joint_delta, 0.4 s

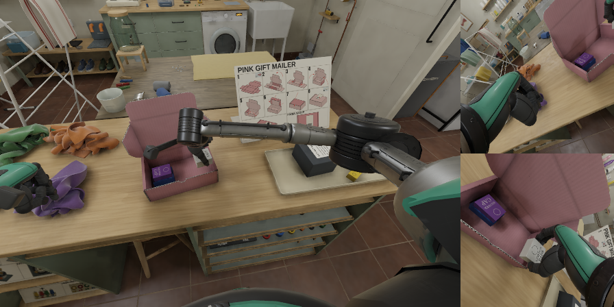R joints 64 31 -79 102 31 -89 59, 497 -80 123, -4 -27 -96, 100 7 -6, 43, tips 15 18 124, 24 76 125, 7 76 125, -10 43 56, -22 42 51. L joints 46 90 -58 135 46 -47 52, 420 271 195, 14 -3 -99, -98 15 -14, 0, tips 21 -44 80, 17 -47 124, 6 -44 75, -10 -40 66, -23 -39 60. Torso joints 365. Base. Head -19 46. Camera 87 -26 572, 64 -23 -73, -32 -95 1

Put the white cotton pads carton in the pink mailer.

R505452495411494540481485t502528493i499486497m499486496r500500500l501499501 L500501500501500501501500t500501500i500499501m500500500r500500500l500500501 B500500500 E500500
